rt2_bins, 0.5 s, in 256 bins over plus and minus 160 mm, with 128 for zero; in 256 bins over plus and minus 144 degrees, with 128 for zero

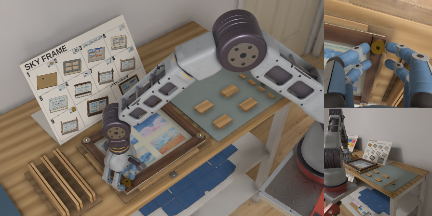R 722 431 860, 0 1 -100, -8 100 1, 27, tips 18 -22 147, 18 21 146, -18 21 146, -18 -21 146. Base. Camera 155 914 1919, 45 -53 -72, -76 -65 0

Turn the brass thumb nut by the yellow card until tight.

0 119 139 128 128 128 183 200 128 128 128 128 128 128 128 128 128 128 128 128 128 128 128
